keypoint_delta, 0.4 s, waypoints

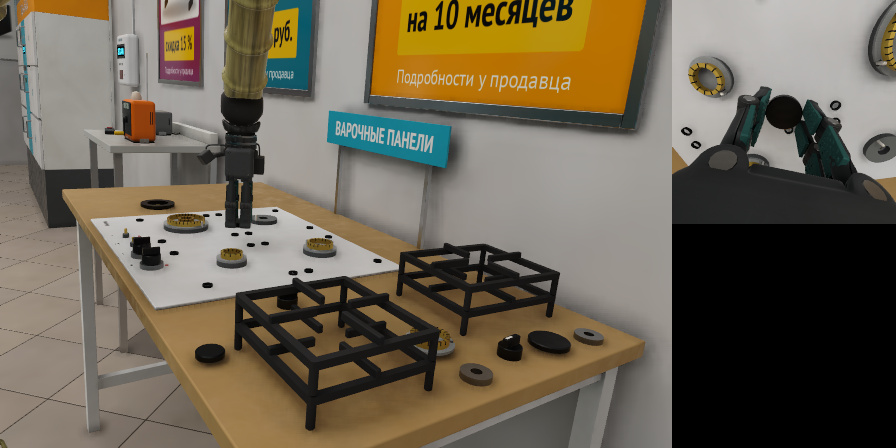R -187 270 1086, 0 100 1, -10 -1 100, 44. Base. Camera 344, 2 24 97, 100 -7 0

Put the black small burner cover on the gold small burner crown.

R504504415499500508501502489 B500500500
